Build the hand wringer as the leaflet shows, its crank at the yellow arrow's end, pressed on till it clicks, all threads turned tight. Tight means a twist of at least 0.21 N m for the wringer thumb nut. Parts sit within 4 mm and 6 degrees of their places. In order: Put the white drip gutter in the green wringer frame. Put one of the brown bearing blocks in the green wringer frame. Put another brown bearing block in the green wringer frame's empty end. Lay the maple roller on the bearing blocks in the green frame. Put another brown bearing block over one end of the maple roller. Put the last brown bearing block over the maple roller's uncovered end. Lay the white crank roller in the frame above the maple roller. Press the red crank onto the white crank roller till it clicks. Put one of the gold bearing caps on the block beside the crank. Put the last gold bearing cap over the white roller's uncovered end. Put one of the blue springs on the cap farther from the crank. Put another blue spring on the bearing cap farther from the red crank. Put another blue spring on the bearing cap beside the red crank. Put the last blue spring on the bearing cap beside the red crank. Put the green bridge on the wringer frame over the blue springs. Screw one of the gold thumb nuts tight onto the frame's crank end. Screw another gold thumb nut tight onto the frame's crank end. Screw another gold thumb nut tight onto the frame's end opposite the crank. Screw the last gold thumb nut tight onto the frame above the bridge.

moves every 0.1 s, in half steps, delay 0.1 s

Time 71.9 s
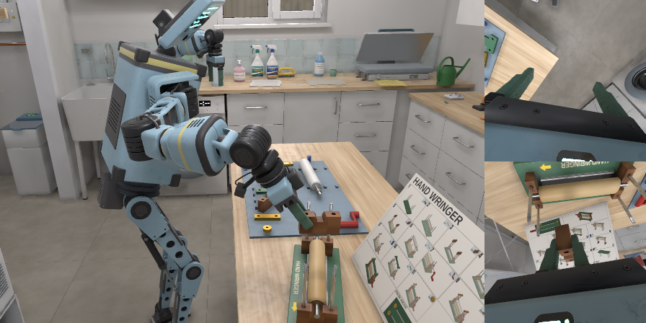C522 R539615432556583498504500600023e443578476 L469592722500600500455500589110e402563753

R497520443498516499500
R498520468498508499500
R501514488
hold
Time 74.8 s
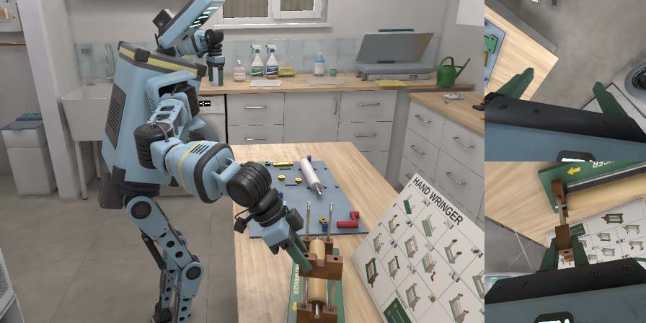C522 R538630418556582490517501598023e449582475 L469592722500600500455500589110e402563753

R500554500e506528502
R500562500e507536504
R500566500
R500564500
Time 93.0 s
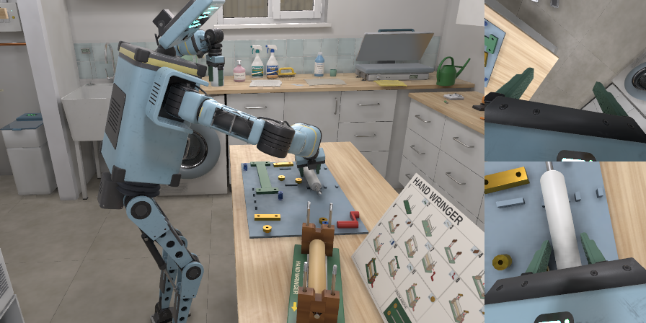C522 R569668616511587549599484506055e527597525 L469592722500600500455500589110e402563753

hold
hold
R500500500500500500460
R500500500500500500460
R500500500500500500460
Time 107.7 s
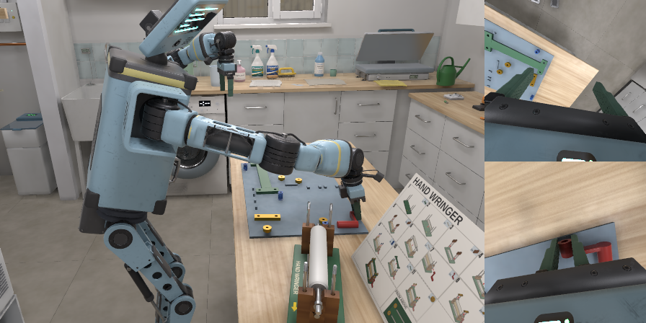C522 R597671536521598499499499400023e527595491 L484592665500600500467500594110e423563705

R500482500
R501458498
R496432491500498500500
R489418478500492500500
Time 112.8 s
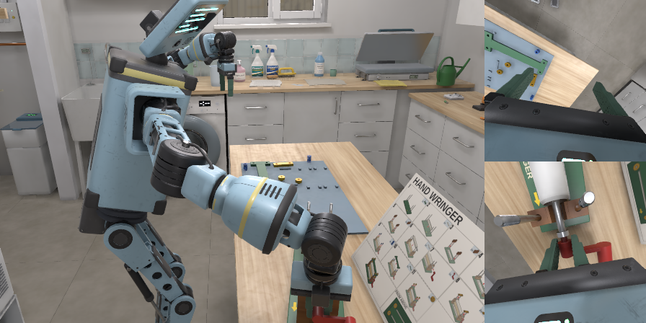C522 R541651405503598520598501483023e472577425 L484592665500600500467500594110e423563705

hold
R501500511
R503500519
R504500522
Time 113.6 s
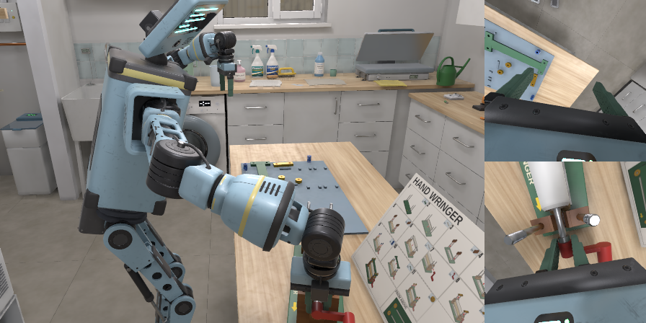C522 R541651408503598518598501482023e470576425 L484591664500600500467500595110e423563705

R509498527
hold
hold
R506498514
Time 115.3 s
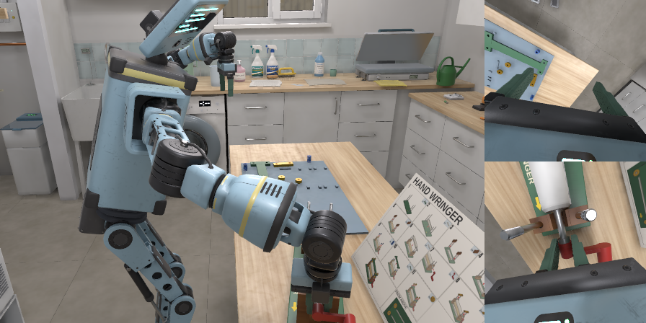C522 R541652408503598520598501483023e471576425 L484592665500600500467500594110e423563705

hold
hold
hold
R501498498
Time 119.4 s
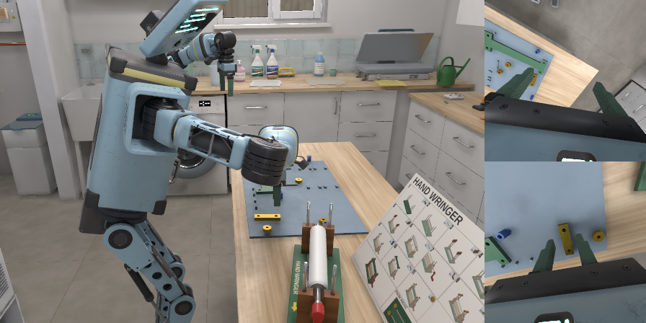C522 R529656534500600499499499400039e515587459 L484592665500600500467500594110e423563705

R501542502
R501548502
R501546502
R502538501
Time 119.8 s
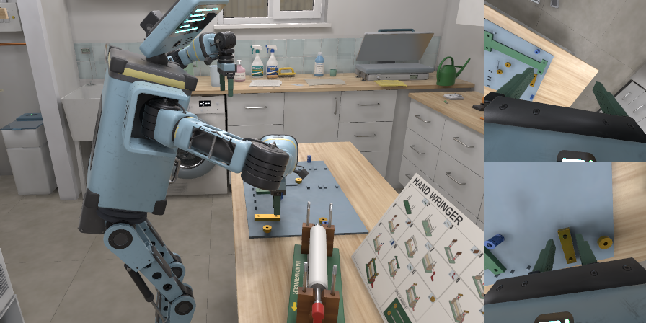C522 R529665534500600499498499400039e516591460 L484592665500600500467500594110e423563705

R499532502
R500526500e501504504
R500514500
hold
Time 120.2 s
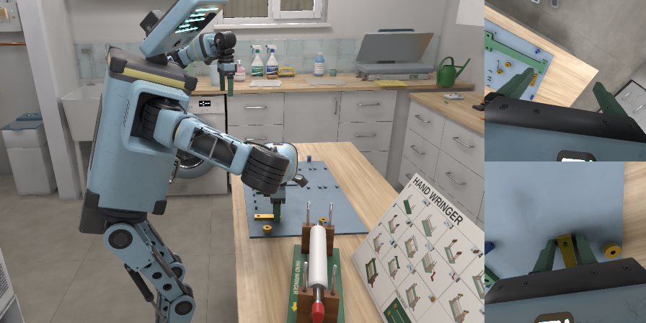C522 R529671535500600499499499400039e516594462 L484592665500600500467500594110e423563705

hold
R500500500500502500461
hold
R500500500500500500500
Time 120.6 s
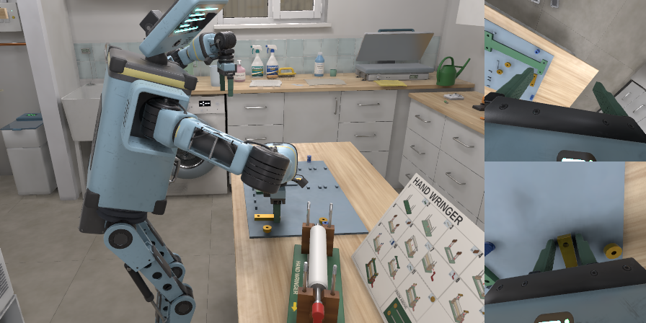C522 R529672535500600499498499400031e516594462 L484592665500600500467500594110e423563705

hold
hold
hold
R500482494
R500462484
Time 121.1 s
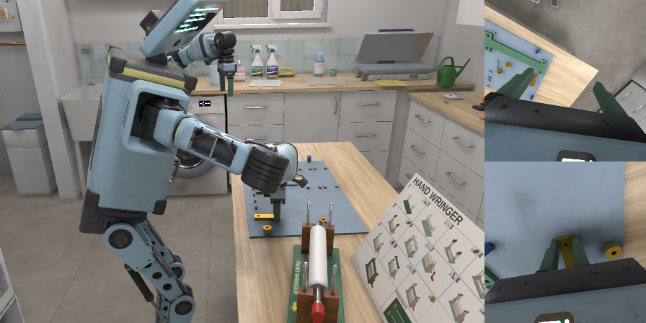C522 R529671534500600499498499400023e516594462 L484592665500600500467500594110e423563705

R501452457500502500500
R502452430
R503446405502504501500
R504442393
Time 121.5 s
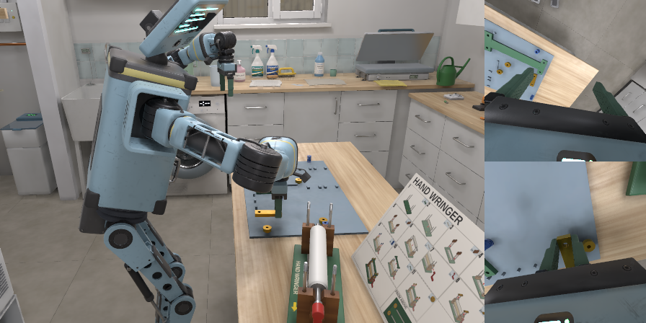C522 R530661523501600499497499400023e511589453 L484592665500600500467500594110e423563705

R503442389499504502500
R503442389499506502500
R503442389
R505440389500504500500
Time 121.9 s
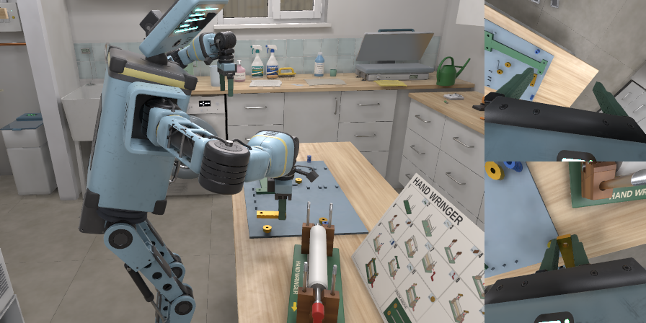C522 R531649499500600500493500400023e493581436 L484592665500600500467500594110e423563705

R506442388498504499500
R506442388498504499500
R504440387500504500500e426490474
R506442388499506502500e435498480
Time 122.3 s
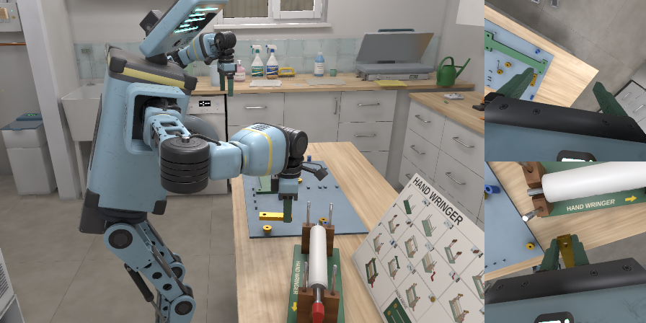C522 R532636475500600499490499400023e474575426 L484592665500600500467500594110e423563705

R512448387
R519456385498504499500
R528466383498504499500
R536474383500504500500
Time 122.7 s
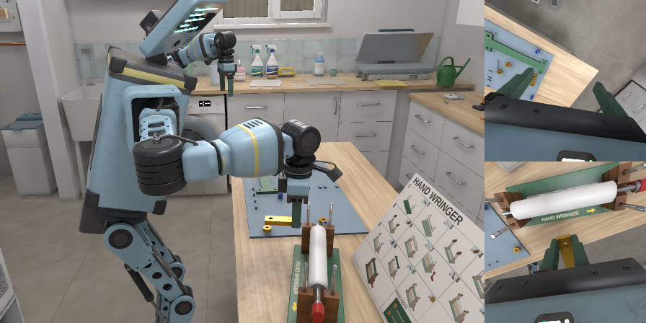C522 R535625450500600499487499401023e463574423 L484592665500600500467500594110e423563705

R546486386500504500500
R553494390498504499500
R551500404496504499500
R542502420498504499500
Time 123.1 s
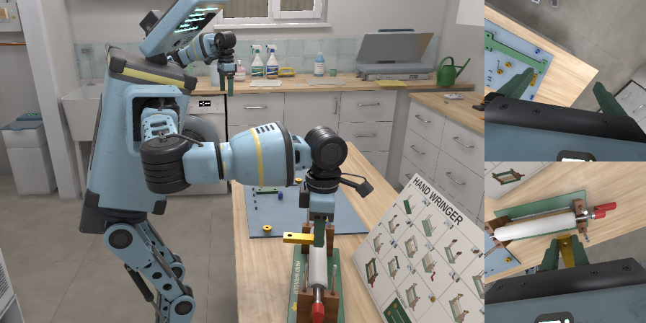C522 R545623426499600500484500401023e467574424 L484592665500600500467500594110e423563705

R529510446
R518516472
R509512490
hold
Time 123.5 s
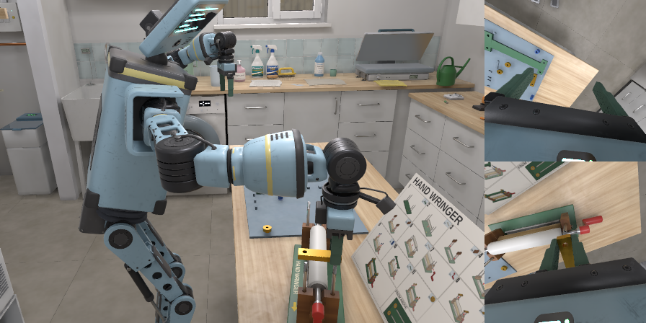C522 R550625416500600500483500401023e473574426 L484592665500600500467500594110e423563705

hold
hold
R500500500
R502502501499500502500
R501506502
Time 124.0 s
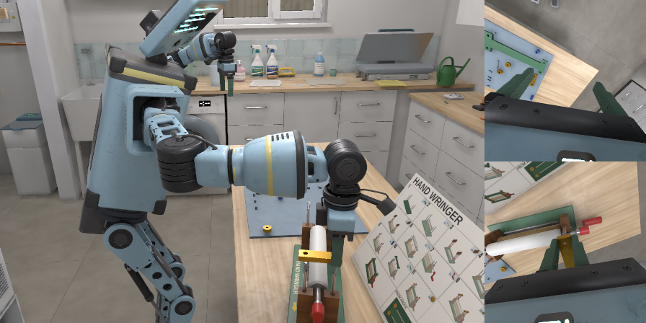C522 R550625416500600500483500401023e474574426 L484592665500600500467500594110e423563705

R503510503498502501500
R502510501
R502510501
R500510500
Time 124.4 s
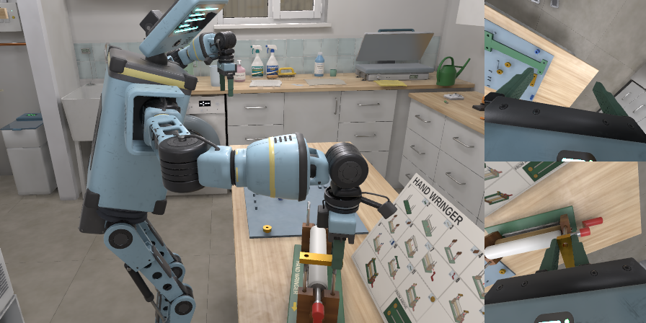C522 R551627416499600498482498402023e475574426 L484592665500600500467500594110e423563705

R499510502
R499510502
R500510500
R500510500
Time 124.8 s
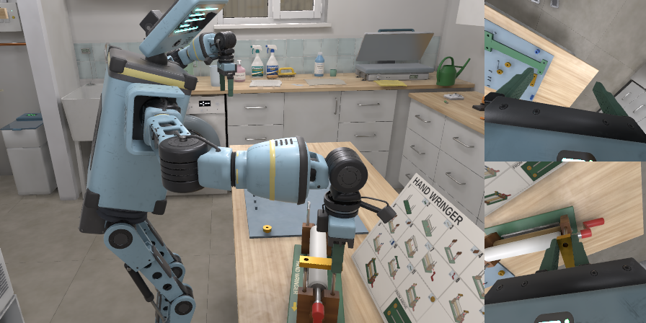C522 R551630416499600498482498402023e475574426 L484592665500600500467500594110e423563705

R500510500
R500510500
R500510500
R500510500
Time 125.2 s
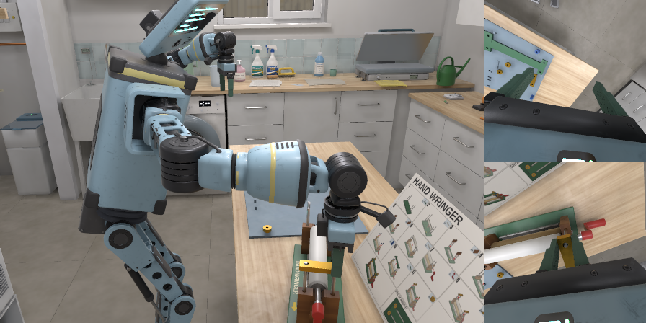C522 R551632416499600498482498402023e475575426 L484592665500600500467500594110e423563705

R500510500
R500510500
R500508500
R500504500
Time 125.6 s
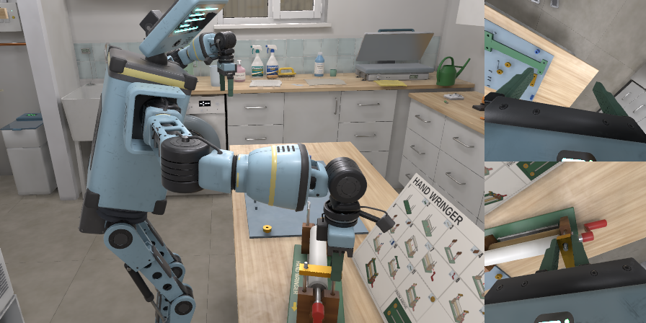C522 R551635416499600498482498402023e475575426 L484592665500600500467500594110e423563705

hold
hold
R500514500
R500528500
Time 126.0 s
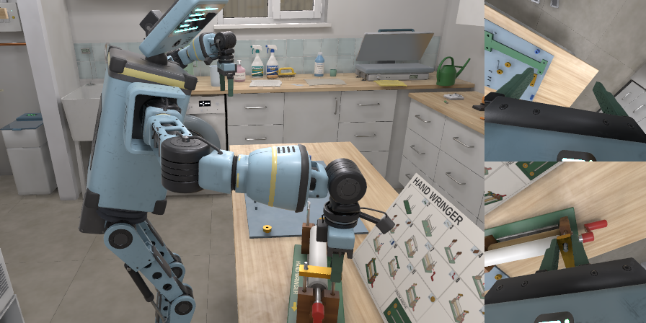C522 R551636416499600499482498402023e475575426 L484592665500600500467500594110e423563705

R500540500
R500544500
R500538500
R500528500
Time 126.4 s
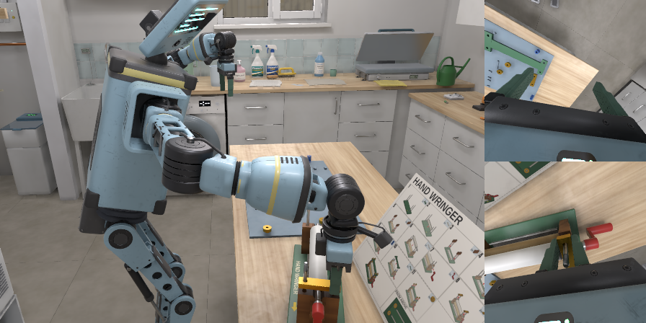C522 R551645416499600499482498402023e476575427 L484592665500600500467500594110e423563705

R500514500
hold
hold
R500502500500500500513
hold
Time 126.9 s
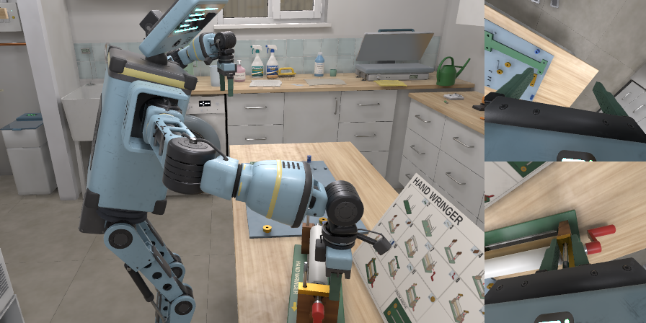C522 R551647416499600499482498402023e476576427 L484592665500600500467500594110e423563705

hold
hold
R499492502
R499476502
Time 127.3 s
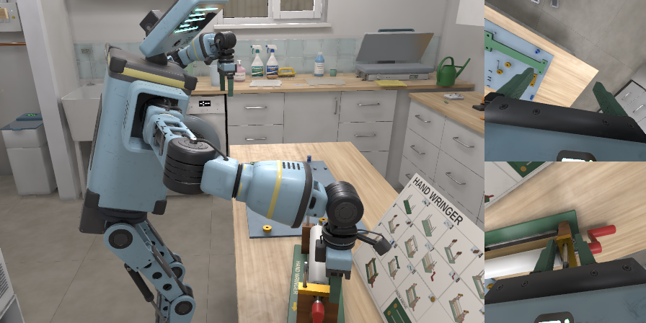C522 R551647416499600499482498402036e476576427 L484592665500600500467500594110e423563705

R500460500
R498446499
R498438499
R500434500
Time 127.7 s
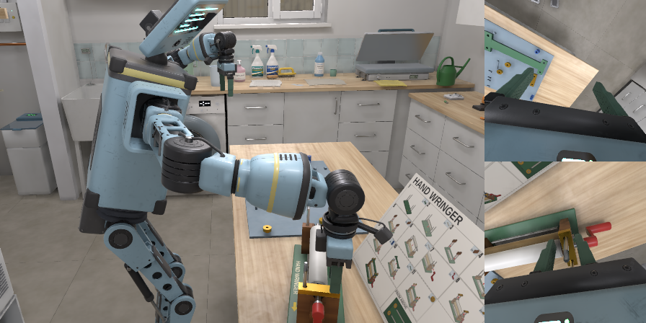C522 R551640416499600499482498402036e475575427 L484592665500600500467500594110e423563705

R500436500e502502499
R500438500e504502499
R500446500e506500500
R500458500e506496500
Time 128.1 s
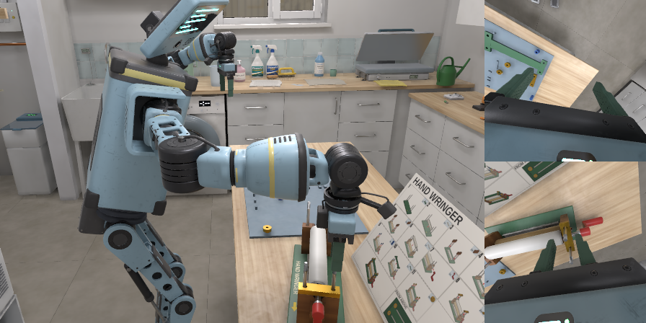C522 R551626416499600498482498402036e474575426 L484592665500600500467500594110e423564705

R500478500e506498500
R500492500e504500499
Re502502501
hold
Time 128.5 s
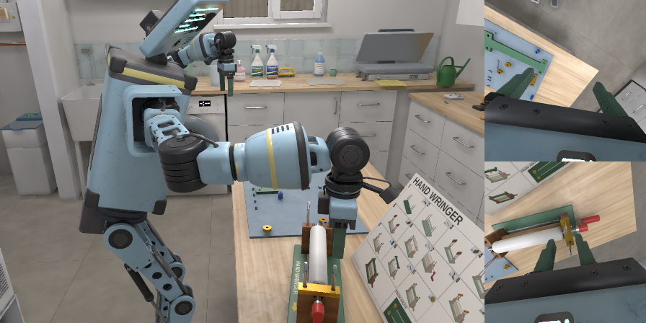C522 R551619416499600498482498402036e475574427 L484592665500600500467500594110e423563705

hold
B500501502
B502505507
B504511514
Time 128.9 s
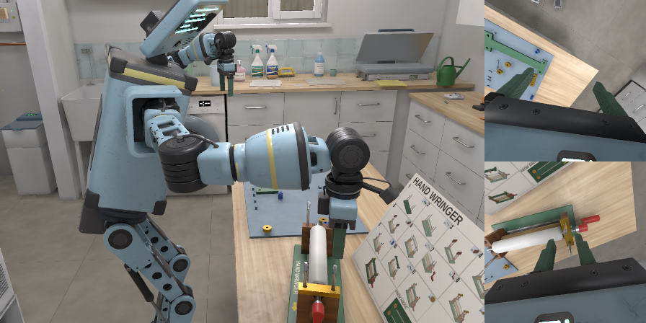C522 R551620416499600499482498402036e475574427 L484592665500600500467500594110e423563705

B506518521
B507523528
B508527534
B509531539
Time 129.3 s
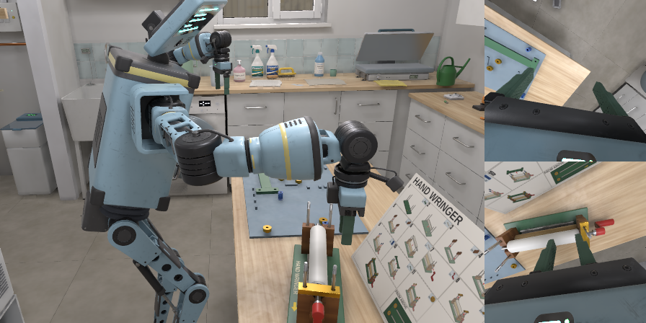C522 R561620435499600498489498401036e486574443 L476592678500600500460500592110e410563715

B510534542
B510535544
B510536546
B510536546
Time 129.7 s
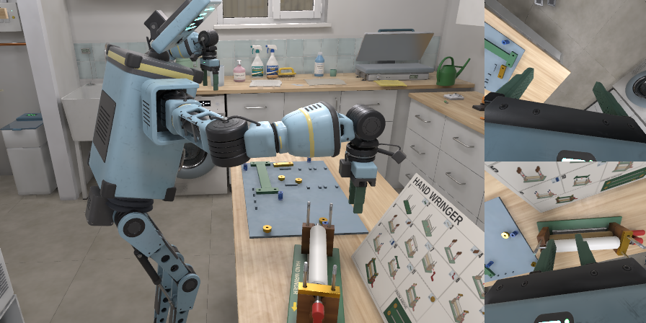C522 R573620465499600498500498400036e497574461 L462592697500600500450500587110e394563725

B510535544
B510533541
B509530538
B508526533
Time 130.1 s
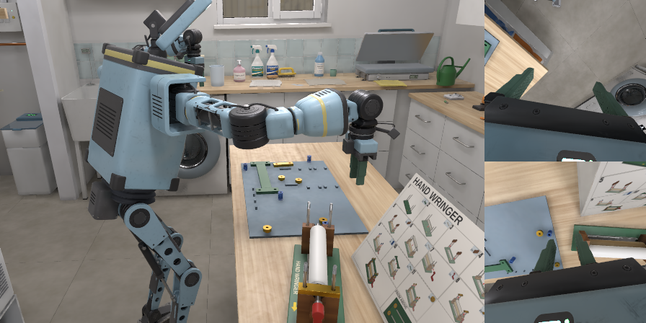C522 R583620503499600498514498401036e508574489 L442592718500600500439500579110e371563737

B506521527
B505516520
B503510513
B501504506
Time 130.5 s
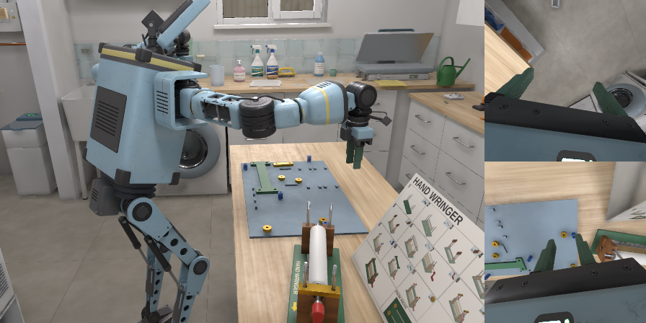C522 R587619527500600498522498402036e513574507 L428592730500600500433500574110e356563742

hold
hold
hold
hold
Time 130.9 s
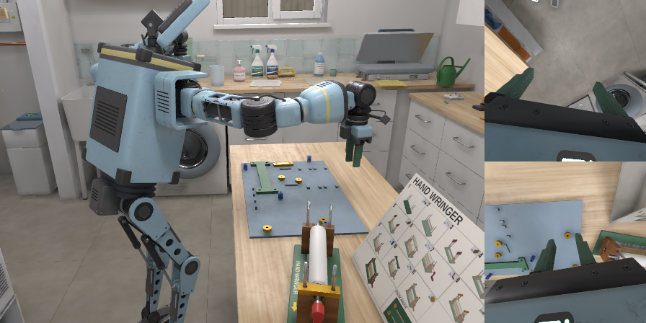C522 R587620529500600498523498403036e514574509 L427592730500600500432500573110e354563743

hold
hold
hold
R495504517
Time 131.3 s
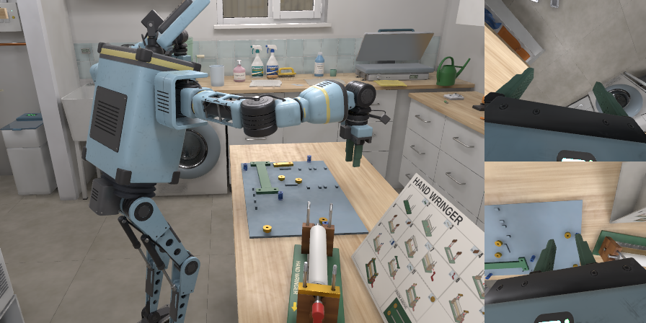C522 R587620530500600498523498403036e514574509 L427592731500600500432500573110e354563743

R489510539
R484516560500502500500
R477520577
R472526596
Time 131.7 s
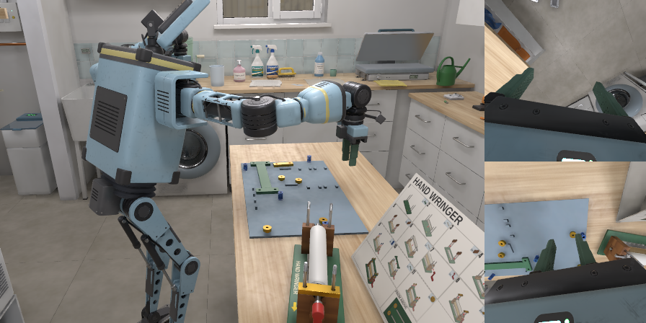C522 R585622537500600498522498403036e514575509 L427592731500600500432500573110e354563743

R469528608500502500500
R469530614
R469530614502502501500
R466532615502504501500
